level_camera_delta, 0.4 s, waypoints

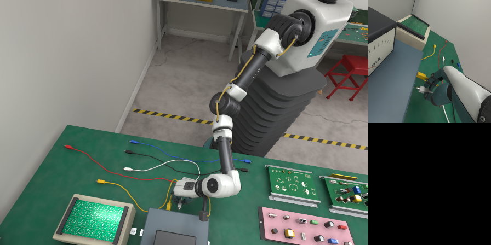R 48 798 229, -6 99 -10, -93 -2 35, 8, tips 15 35 125, 24 58 126, 6 58 126, -10 43 56, -22 42 51. Base. Camera 870, 6 78 62, 100 -8 0

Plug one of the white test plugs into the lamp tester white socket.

R500500500499500500492t501507498i499496498m500497499r500499503l501500502 B499499500
